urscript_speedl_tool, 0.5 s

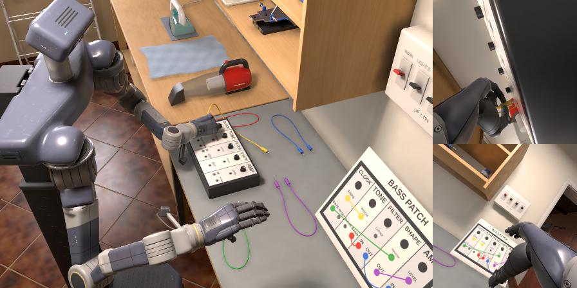R 46 921 715, 68 67 31, 61 -74 27, 96, tips 15 -12 123, 21 106 124, 4 106 125, -13 107 122, -28 104 102. L -69 1121 1361, 3 37 93, -100 3 2, 0, tips 16 -36 106, 19 -56 108, 7 -45 63, -10 -43 56, -22 -42 51. Base. Camera 2053, -2 67 74, 100 3 0

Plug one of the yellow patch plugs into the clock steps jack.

speedl(in_tool([0.000, 0.000, -0.001, 0.00, 0.00, 0.00]), a=5) # right
rq_move(0) # right
set_thumb([0.000, 0.000, 0.000]) # right
set_index([0.000, 0.000, 0.000]) # right
set_middle([0.000, 0.000, 0.000]) # right
set_ring([0.000, 0.000, 0.000]) # right
set_little([0.000, 0.000, 0.000]) # right
speedl(in_tool([0.025, 0.006, 0.007, 0.00, 0.00, 0.00]), a=5) # left
rq_move(253) # left
set_thumb([0.000, 0.000, 0.000]) # left
set_index([0.000, 0.000, 0.000]) # left
set_middle([0.000, 0.000, 0.000]) # left
set_ring([0.000, 0.000, 0.000]) # left
set_little([0.000, 0.000, 0.000]) # left
set_base([0.000, 0.000, 0.000])
